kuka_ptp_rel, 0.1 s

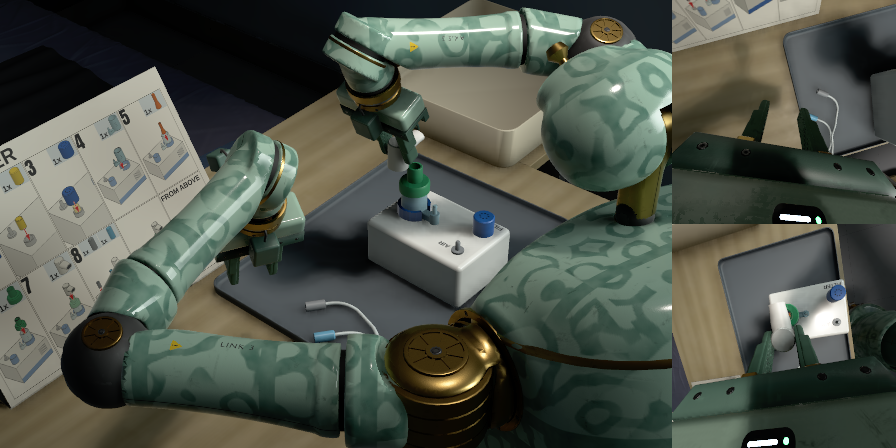R joints 124 -5 -99 61 -136 134 82, 589 -14 206, 14 -36 -92, -94 -34 -1, 28. L joints 106 58 -81 121 -134 105 21, 529 241 146, 33 -5 -94, -14 -99 0, 40. Torso joints 194. Base. Camera -493 667 1053, 70 -38 -61, -49 -87 -2

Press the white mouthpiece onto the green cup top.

R: PTP_REL {A1 -0.02, A2 0.13, A3 0.01, A4 0.58, A5 0.00, A6 0.15, A7 0.48}
R: GRIP(1.4)
L: PTP_REL {A1 0.03, A2 0.13, A3 0.05, A4 0.18, A5 0.02, A6 0.02, A7 0.05}
